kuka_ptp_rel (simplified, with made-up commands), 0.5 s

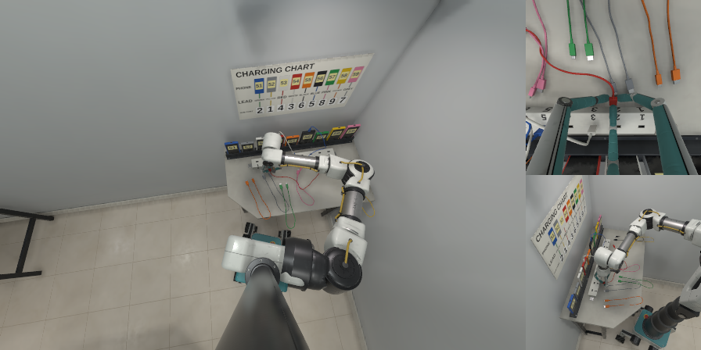R joints 74 19 -93 110 72 -88 11, 472 56 45, 0 0 -100, 17 99 0, 15, tips 0 -15 199, 12 7 199, -11 6 198. Torso joints 431. Base. Camera 38 6 1080, 35 7 -93, 20 -98 0

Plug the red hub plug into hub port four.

PTP_REL {A1 0.69, A2 -1.14, A3 -0.63, A4 -2.78, A5 -0.28, A6 1.33, A7 -0.91}
GRIP(0.4)
